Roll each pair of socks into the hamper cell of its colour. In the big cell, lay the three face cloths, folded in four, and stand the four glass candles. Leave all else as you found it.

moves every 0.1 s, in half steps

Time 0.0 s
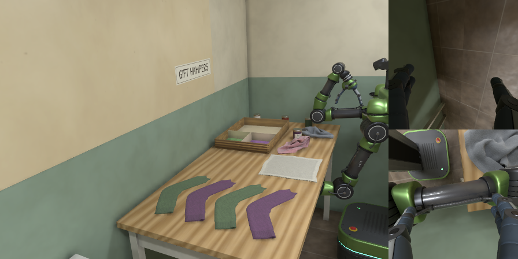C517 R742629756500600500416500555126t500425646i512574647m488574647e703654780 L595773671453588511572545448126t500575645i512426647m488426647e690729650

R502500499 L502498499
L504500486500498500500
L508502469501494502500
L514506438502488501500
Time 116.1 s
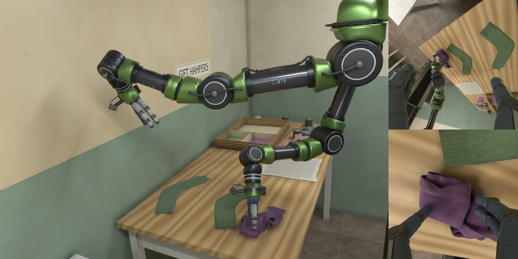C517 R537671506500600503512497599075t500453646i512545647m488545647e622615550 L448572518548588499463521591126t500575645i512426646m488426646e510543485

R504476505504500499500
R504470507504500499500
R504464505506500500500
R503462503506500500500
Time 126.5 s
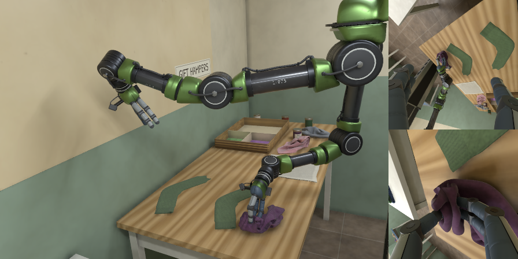C517 R536671503465577448543563565009t500487644i512513645m488514645e646622560 L448572518548588499463521591126t500575645i512426646m488426646e510543485

R511508516474506518500
R508504512481504514500
hold
hold
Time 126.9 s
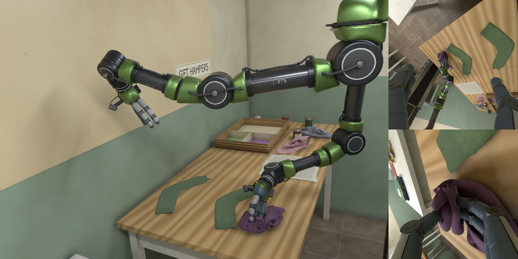C517 R537672505458568440539574555009t500487644i512512645m488514645e649622561 L448572518548588499463521591126t500575645i512426646m488426646e510543485

hold
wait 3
Rt500501499i500502500m500502500
Rt500483502i500518502m500517502
Rt500472501i500529501m500526501
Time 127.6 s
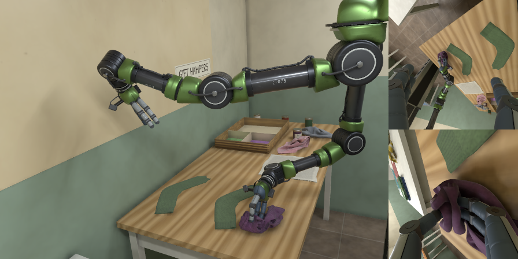C517 R537672505457567439538574555017t500483645i512517646m488518646e649622561 L448572518548588499463521591126t500575645i512426646m488426646e510543485

Rt500471500i500527500m500527500
Rt500482499i500519499m500523499
Rt500493500i500516499m500519499
Ri500515499m500518499
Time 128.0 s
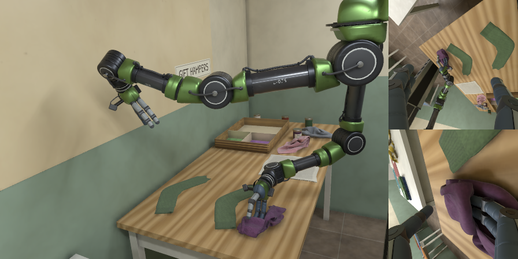C517 R536671504457567439538574555064t500456645i512537646m488537646e649622561 L449572517548588499463521591126t500575645i512426646m488426646e510543485

Ri500514500m500517499
Ri500514500m500517499
R507510502501500498500i500514500m500517500
R507510504509500493500i500515500m500517500
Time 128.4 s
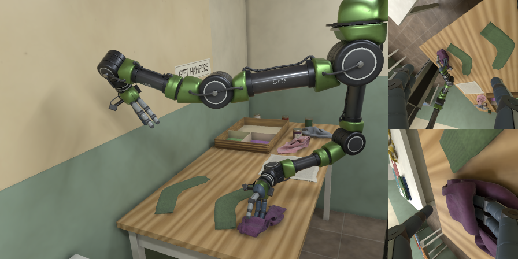C517 R536670504457567439538574555067t500456646i512540646m488540645e649622561 L449572518548588499463521591126t500575645i512426646m488426646e510542485

R510512507519500486500i500515500m500518500
R511512509526500482500i500515500
R511510511529500479500
R511508511531500479500i500515500m500517500
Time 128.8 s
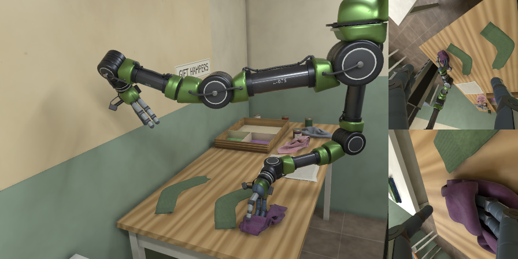C517 R537671505463577448544564563070t500456646i512542646m488543646e649622561 L449572518548588499463521591126t500575645i512426646m488426646e510542485

R511506511531500479500
R511506511531500477500
R511506511531502477500i500510500
R510502512531502479500i500507500m500510499
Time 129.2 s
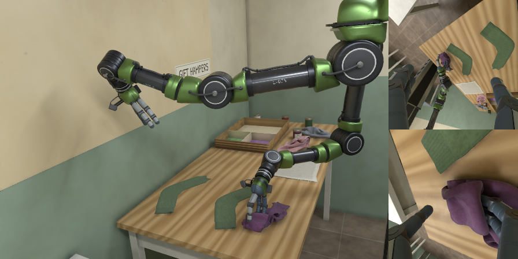C517 R538671507473588462551547573077t500456646i512550647m488550647e647622560 L448572518548588499463521591126t500575645i512426646m488426646e510542485

R510500512531502479500i500504500m500507499
R510498512530500481500i500501500m500503500
R507494510526500482500i500498500m500498500
R507494510521500486500i500493500m500491500
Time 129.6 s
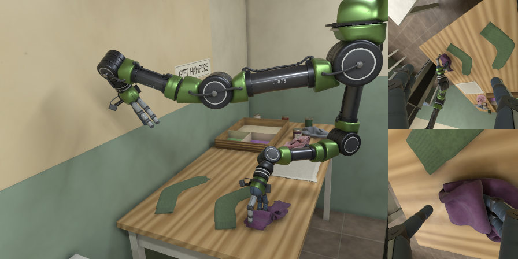C517 R540672509484596477555528579081t500456646i512552647m488555646e643621558 L448572518548588499463521591126t500575645i512426646m488426646e510543485

R509496510516502489500i500492500m500489500
R508496508512500492500i500493500m500491501
R508496508510500493500
R508498508510500493500m500497500
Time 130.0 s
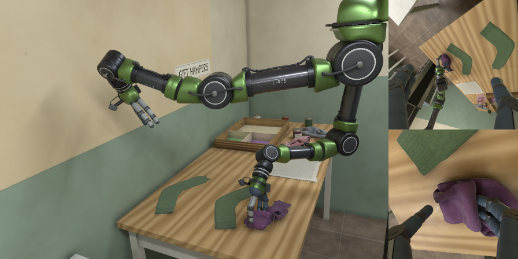C517 R541671511489598485557519580071t500456646i512544647m488544647e641621557 L448572518548588499463521591126t500575645i512426646m488426646e510543485

R509498510509500493500
R509498510509500493500
R507498510507500496500
R509498510507500496500
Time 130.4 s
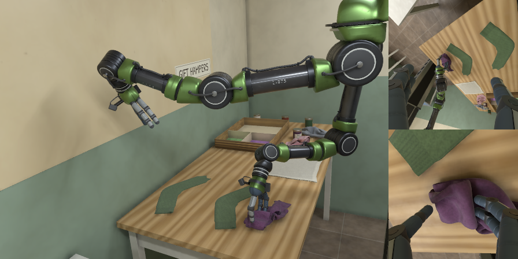C517 R542671512493599489557513581070t500456646i512544647m488543646e640621557 L448572518548588499463521591126t500575645i512426646m488426646e510543485

R509498510507500496500
hold
hold
hold
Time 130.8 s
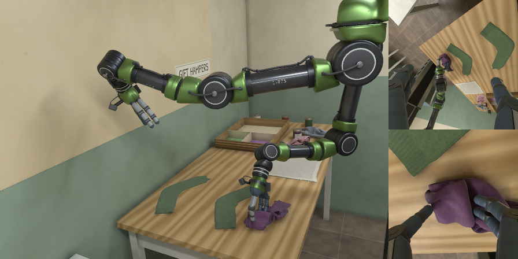C517 R543671513495600492557509581070t500456646i512544647m488543646e639621557 L448572518548588499463521591126t500575645i512426646m488426646e510543485

hold
R502494501
R502490501502498499500
R502480499503498497500
R502474499505496496500
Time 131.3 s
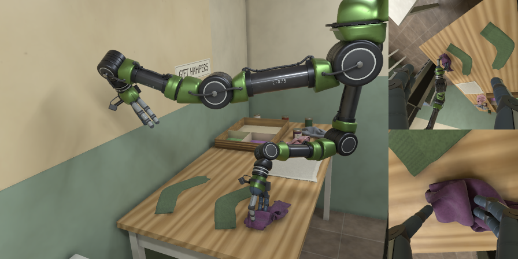C517 R543670514495600493557508582070t500456646i512544647m488543646e639621557 L448572518548588499463521591126t500575645i512426646m488426646e510543485

R502470499505496496500
R502470499505496496500
R502472501
R502478501503498497500
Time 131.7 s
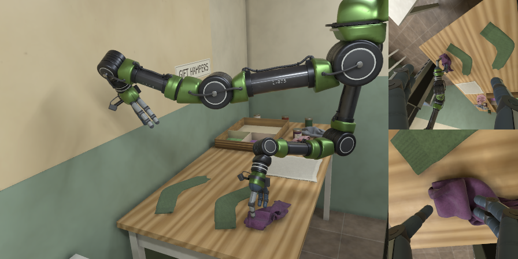C517 R543665514497600496555505583070t500456646i512544647m488543646e637620556 L448572518548588499463521591126t500575645i512426646m488426646e510543485

R502484499
R502492499502498499500
R502496499
hold
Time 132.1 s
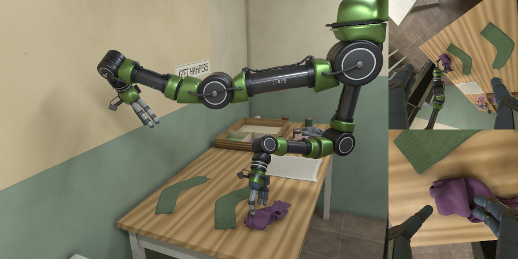C517 R543664513498600497555504584070t500456646i512544647m488543646e636620556 L448572518548588499463521591126t500575645i512426646m488426646e510543485

hold
R501498496502498499500t500508500i500492500m500491500
R497500490503498497500t500511500i500488500m500488500
R495502483505496496500t500511499i500488500m500488500
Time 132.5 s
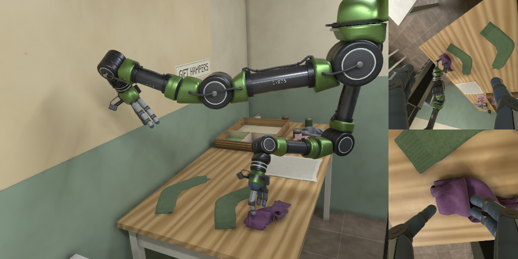C517 R543664513499600498554502584054t500464646i512536647m488534646e635620555 L448572518548588499463521591126t500575645i512426646m488426646e510543485

R494502477507494496500t500512499i500488500m500489500
R492502473509492495500t500503499i500498500m500498500
R489502470511490495500t500507499i500495499m500495499
R489504470511490495500t500501500i500499500m500499500
